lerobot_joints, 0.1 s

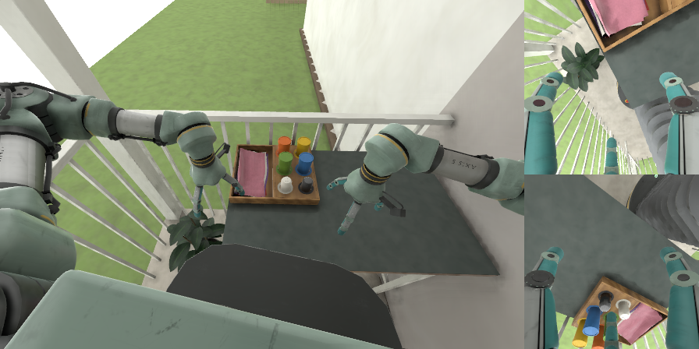R joints 77 42 -86 119 -137 110 118, 422 -178 199, 0 0 -100, -21 98 0, 142, tips 0 -82 147, 71 41 146, -71 41 147. L joints 92 50 -108 124 -125 90 -29, 399 226 189, 0 0 -100, 21 -98 0, 142, tips 0 82 147, 72 -41 146, -71 -41 146. Torso joints 457. Base. Head 12 52. Camera 97 15 708, 61 12 -79, 20 -98 0
{"right_j1.pos": 76.8, "right_j2.pos": 42.2, "right_j3.pos": -85.7, "right_j4.pos": 118.5, "right_j5.pos": -136.6, "right_j6.pos": 110.3, "right_j7.pos": 118.3, "right_grip.pos": 100, "right_thumb_x.pos": 0.0, "right_thumb_y.pos": -82.2, "right_thumb_z.pos": 146.7, "right_index_x.pos": 71.4, "right_index_y.pos": 41.4, "right_index_z.pos": 146.5, "right_middle_x.pos": -71.3, "right_middle_y.pos": 41.0, "right_middle_z.pos": 146.6, "left_j1.pos": 91.5, "left_j2.pos": 49.8, "left_j3.pos": -108.1, "left_j4.pos": 123.8, "left_j5.pos": -125.5, "left_j6.pos": 89.6, "left_j7.pos": -29.2, "left_grip.pos": 100, "left_thumb_x.pos": 0.0, "left_thumb_y.pos": 82.3, "left_thumb_z.pos": 146.5, "left_index_x.pos": 71.6, "left_index_y.pos": -41.3, "left_index_z.pos": 146.3, "left_middle_x.pos": -71.5, "left_middle_y.pos": -41.3, "left_middle_z.pos": 146.3, "t1.pos": 457.3, "forward.pos": 0.0, "left.pos": 0.0, "turn_left.pos": 0.0, "pan.pos": 11.5, "tilt.pos": 51.6}

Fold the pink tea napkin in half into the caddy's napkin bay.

{"done": true}
